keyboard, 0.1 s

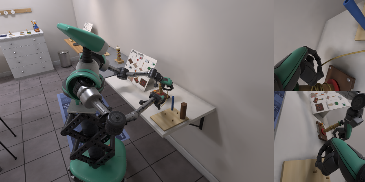R 134 782 1047, 29 95 14, 1 -15 99, 0, tips 18 41 107, 19 53 109, 7 45 63, -10 43 56, -22 42 51. L 225 757 1247, 14 94 32, -99 12 9, 0, tips 17 -37 107, 21 -50 108, 7 -45 63, -10 -43 56, -22 -42 51. Base. Camera 840, -2 52 86, 100 4 0

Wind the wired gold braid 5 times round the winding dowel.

L> a2 r1 w1
